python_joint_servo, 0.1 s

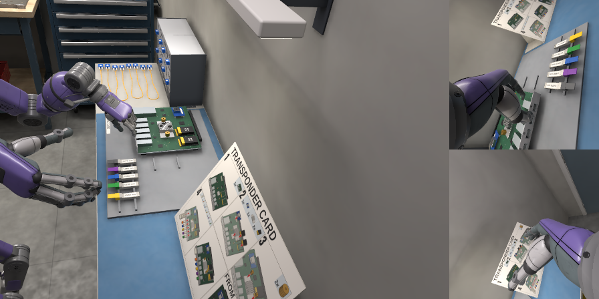R joints 38 75 41 139 -115 95 -42, 421 -356 414, 86 43 -27, 35 -89 -30, 96, tips 15 -12 123, 21 106 124, 4 106 125, -13 107 122. L joints 51 28 -16 125 33 -91 -13, 512 161 97, 29 19 -94, -74 67 -9, 23, tips 15 -22 124, 15 -77 125, 6 -43 75, -10 -40 66. Torso joints 440. Base. Camera 487 -845 815, 28 74 -61, 96 -27 11
right.servo_j([0.671, 1.304, 0.709, 2.424, -2.001, 1.662, -0.739])
right.gripper.move(0.096)
right.move_thumb(0.015, -0.012, 0.123)
right.move_index(0.021, 0.106, 0.124)
right.move_middle(0.004, 0.106, 0.125)
right.move_ring(-0.013, 0.107, 0.122)
left.servo_j([0.891, 0.486, -0.273, 2.179, 0.581, -1.586, -0.227])
left.gripper.move(0.023)
left.move_thumb(0.015, -0.022, 0.124)
left.move_index(0.015, -0.077, 0.125)
left.move_middle(0.006, -0.043, 0.075)
left.move_ring(-0.010, -0.040, 0.066)
torso.move(0.440)
base.move(0.000, 0.000, 0.000)

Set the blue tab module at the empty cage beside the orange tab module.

left.servo_j([0.934, 0.470, -0.407, 2.192, 0.623, -1.527, -0.387])
left.gripper.move(0.011)
left.move_thumb(0.015, -0.029, 0.124)
left.move_index(0.015, -0.065, 0.125)
left.move_middle(0.007, -0.044, 0.075)
left.move_ring(-0.010, -0.041, 0.066)
